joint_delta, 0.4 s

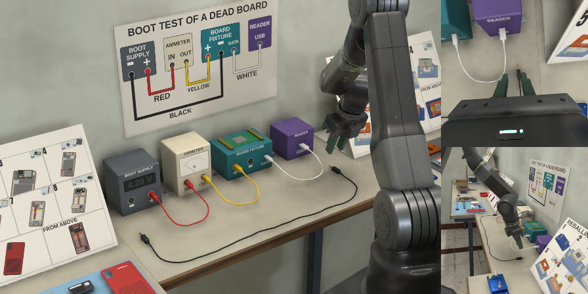R joints 29 44 87 14 31 -33, 536 -304 84, 34 -4 -94, -13 -99 0, 28. Torso joints 453. Camera -571 928 968, 70 -53 -47, -61 -79 -3

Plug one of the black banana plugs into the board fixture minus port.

R515506500507497479500
